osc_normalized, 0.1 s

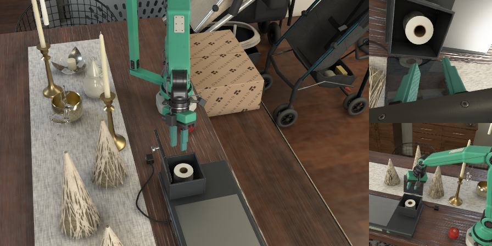R 403 244 222, 29 18 -94, 25 93 26, 36. Camera 1337 771 1264, -66 -36 -66, -50 87 3

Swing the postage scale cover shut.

[0.012, -0.025, 0.078, 0.054, -0.094, -0.007, 0.57]
